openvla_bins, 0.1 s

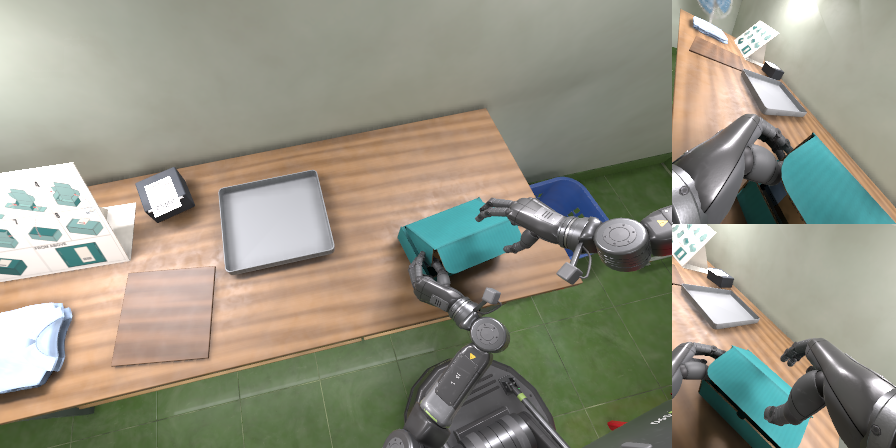R 346 18 751, -25 30 92, -59 -80 10, 73, tips 15 2 124, 23 90 126, 7 91 126, -10 41 66, -21 39 59. L 221 84 848, 4 -69 73, 100 1 -4, 1, tips 16 -38 124, 23 -54 125, 6 -53 124, -10 -43 56, -22 -42 51. Base. Camera 910, -3 -43 -90

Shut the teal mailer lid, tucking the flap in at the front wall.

127 129 130 126 130 127 194 128 128 128 128 128 128 128 128 128 128 128 128 128 128 128 128 128 128 128 128 128 0 128 128 128 128 128 128 128 128 128 128 128 128 128 128 128 128 128 128
